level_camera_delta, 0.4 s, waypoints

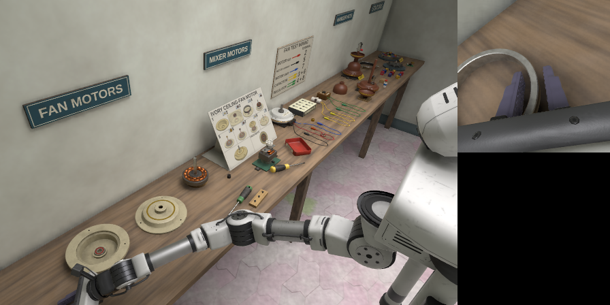R -441 897 467, -83 53 -18, -20 1 98, 26. Base. Camera 919, 3 57 82, 100 -5 0

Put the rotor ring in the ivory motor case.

R500500500500500500474
